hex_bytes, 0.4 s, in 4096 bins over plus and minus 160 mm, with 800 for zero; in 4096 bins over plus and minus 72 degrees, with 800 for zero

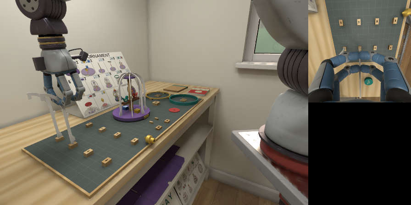R -251 155 458, 2 100 5, 83 1 -55, 0, tips 18 -6 129, 18 5 129, -18 7 130, -18 -7 130. Base. Camera 1105, -1 33 95, 100 2 0

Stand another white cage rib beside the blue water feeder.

8A27D56727DD7F9AB0FEE7FF7D581680082E81D8008248198007D1818800800800
